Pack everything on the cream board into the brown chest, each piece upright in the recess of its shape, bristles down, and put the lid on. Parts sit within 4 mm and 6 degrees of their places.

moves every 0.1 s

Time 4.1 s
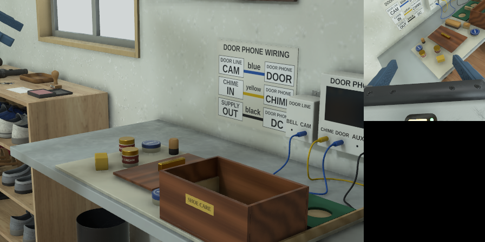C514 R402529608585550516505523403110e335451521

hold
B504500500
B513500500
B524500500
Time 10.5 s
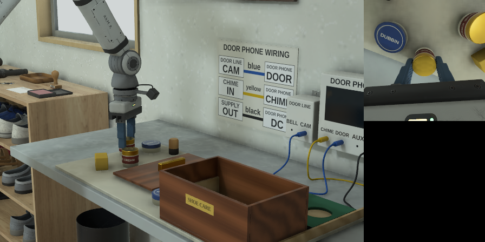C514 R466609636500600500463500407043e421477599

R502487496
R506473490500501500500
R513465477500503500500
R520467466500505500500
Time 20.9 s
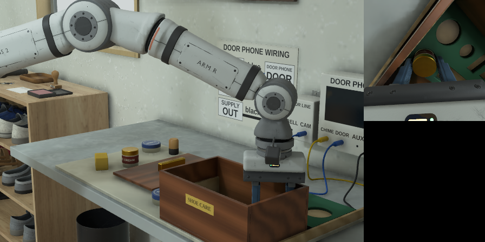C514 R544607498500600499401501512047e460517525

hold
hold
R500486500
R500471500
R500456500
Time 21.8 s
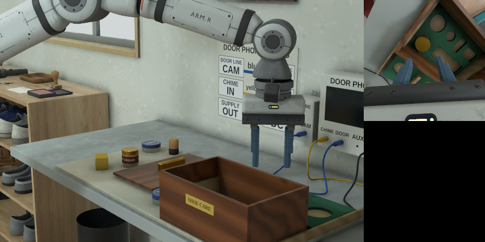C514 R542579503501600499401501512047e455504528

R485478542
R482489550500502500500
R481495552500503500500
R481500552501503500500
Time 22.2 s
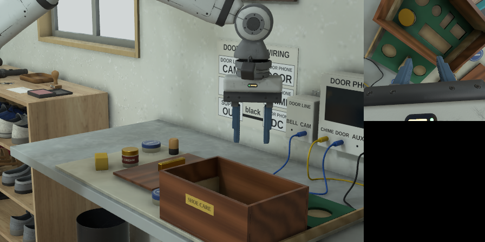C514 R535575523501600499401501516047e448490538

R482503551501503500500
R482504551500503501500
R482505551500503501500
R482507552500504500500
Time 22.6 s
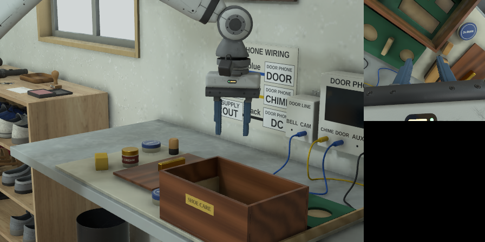C514 R528577545500600499402501520047e443482549

R482508551501504500500
R482508551501503500500
R483509550500503500500
R482510550500504500500
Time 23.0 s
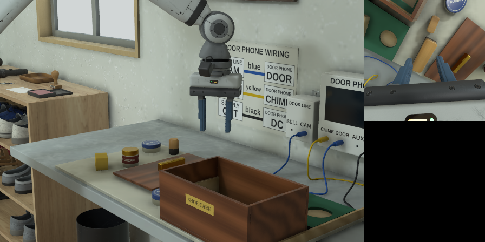C514 R521581567501600499403501525047e439478559

R482510551500504500500
R482510551501503500500
R482510550501503501500
R483511550500503501500
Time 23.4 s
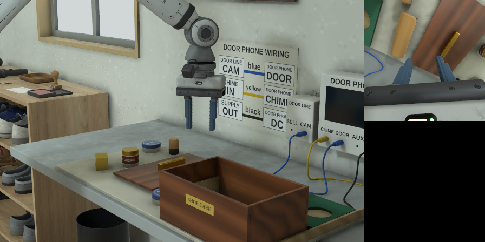C514 R514585588500600500405501530047e437477569

R482511550500503500500
R482511551500504500500
R482511550501504500500
R483513550501503500500
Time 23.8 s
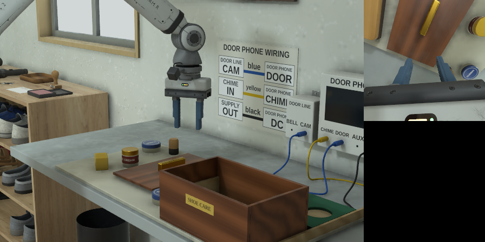C514 R507590610501600500406501535047e435479579

R483513550500502500500
R483514549500502500500
R484515547
R487516537
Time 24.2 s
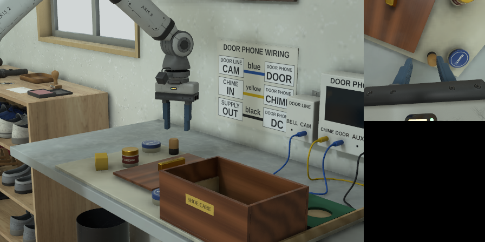C514 R500596630501600499407501537047e434483591

R491514526
R495508513
hold
hold
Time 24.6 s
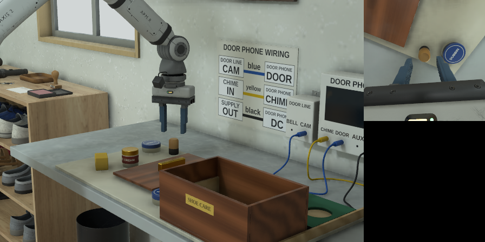C514 R499599635501600500407501537047e434486595

R500500499
R500501500
R500507500500501500500
R500513500
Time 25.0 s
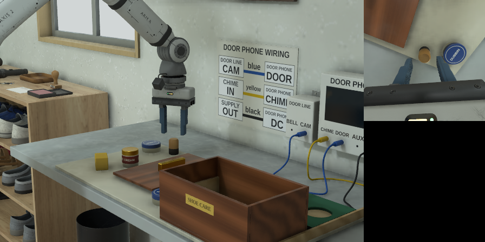C514 R499601635501600500407501538047e435486595

R500518499
R500519499500500500490
R500517500
R500513500
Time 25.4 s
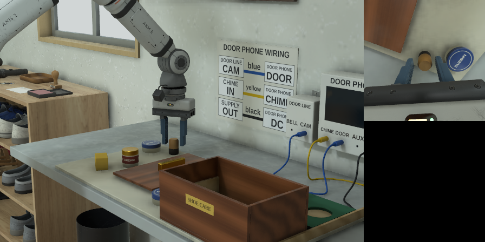C514 R499609635501600500407501538038e437490597

R500506500
hold
R500500500
R500500500500500500463
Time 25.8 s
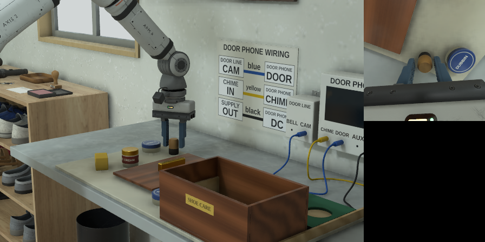C514 R499610635501600500407501538033e438491597

hold
hold
hold
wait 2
R501487493
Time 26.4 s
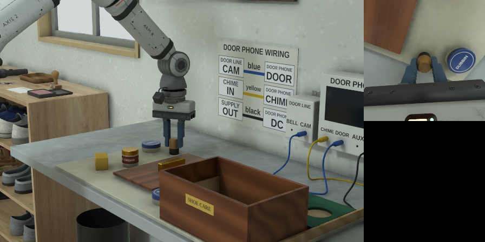C514 R499610635500600500407501538027e438491597

R503475483
R505470468501501500500
R507473456
R509477449500502500500
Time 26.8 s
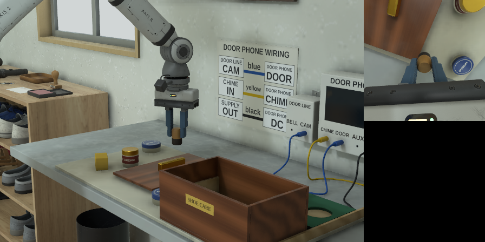C514 R501598620501600501408500539027e435483589

R510480447499503500500
R509483446499503500500
R510484446499503500500
R510485446500504500500
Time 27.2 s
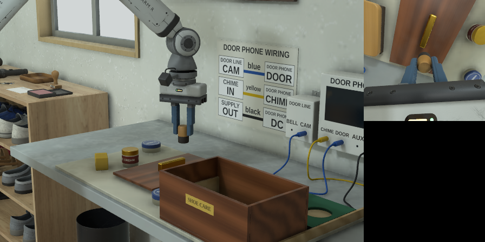C514 R505591597501600500410501543027e434476576

R510486445500504500500
R509487445499504500500
R510487445499504500500
R510487445499504500500
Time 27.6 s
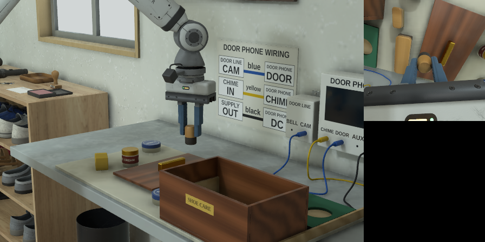C514 R508586577501600500412501548027e433473564

R510488445500504500500
R510489445500504500500
R510490444500504500500
R510490444499503500500
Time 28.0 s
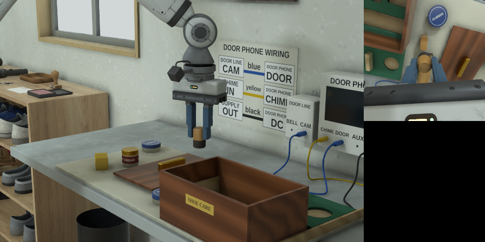C514 R513581550501600501416500554027e433472553

R510491444499503500500
R510492445499504500500
R511493444500504500500
R511494444500504500500
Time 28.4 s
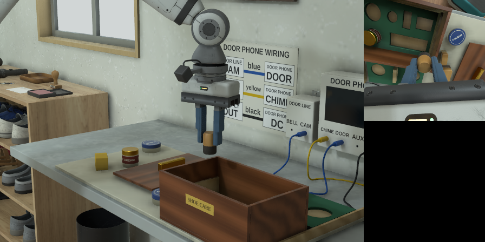C514 R517577527500600500418500558027e435475543

R510495444500503500500
R510499444499502500500
R510504446499502500500
R508511458
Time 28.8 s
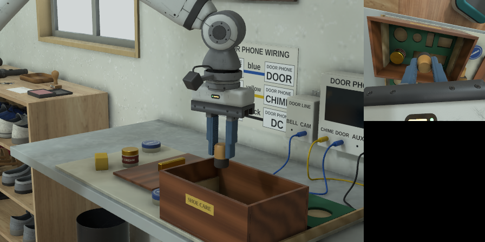C514 R521578504500600500421500561027e439481532

R505515473
R502511488
hold
hold
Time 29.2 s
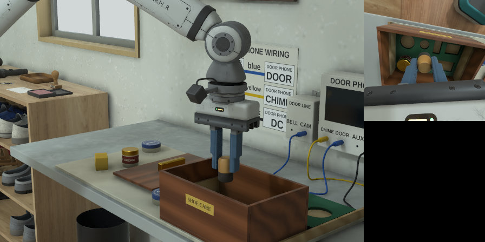C514 R522582499500600499421500561027e442485528

hold
hold
R500508500
R499516500
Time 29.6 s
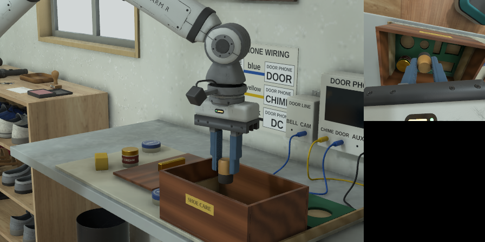C514 R521584499500600499421500561027e442485528

R499526500
R500530500
R500533500
R500532500
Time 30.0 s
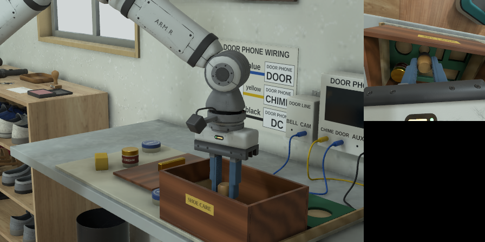C514 R522596499500600500420500561027e445490527

R499529500
R499524500
R500517500
R500511500
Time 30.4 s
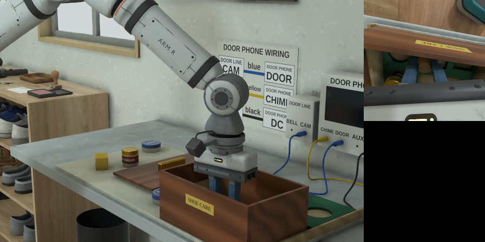C514 R521606499500600500420500561027e448495525

R500508500
R500507500
R500504500
hold
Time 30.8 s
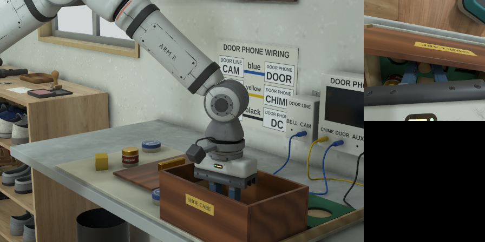C514 R521608499500600500420500561027e449496525

hold
R500500500500500500511
hold
hold
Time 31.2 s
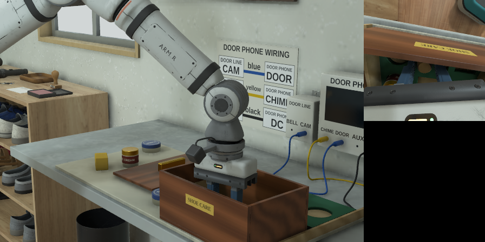C514 R521608499500600499420500561038e449496525

hold
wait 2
R500486500
R500470500
R500455500
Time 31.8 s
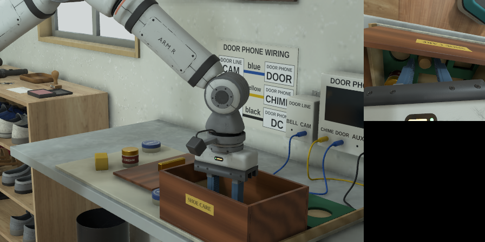C514 R522605499500600499420500561038e448493526

R500450501
R500446503
R500447508500500500503
R501450517500501500500
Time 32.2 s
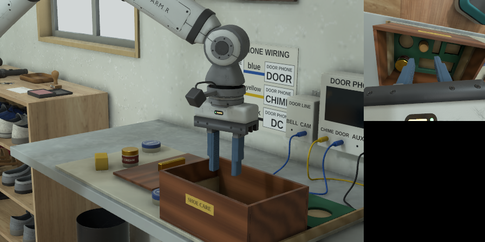C514 R521581501501600499421501561038e441484529

R503456527
R503470540
R501483549500501500500
R496491553501502500500
